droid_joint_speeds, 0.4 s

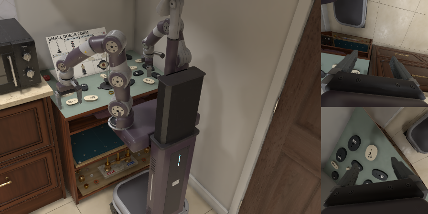R joints 0 9 9 119 -23 33 -38, 424 -235 930, 20 -22 -96, -81 51 -29, 94. L joints 45 0 -4 131 0 53 -45, 247 374 981, 0 0 -100, 0 100 0, 94. Torso joints 598. Base. Camera -995 806 1884, 63 -52 -58, -59 -80 7

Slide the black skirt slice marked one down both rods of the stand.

[0.15, 0.13, 0.01, -0.11, -0.27, -0.25, -0.56, 0.15, 0.00, 0.00, 0.00, 0.00, 0.00, 0.00, 0.00, 0.00, 0.000, 0.000, 0.000, 0.000]
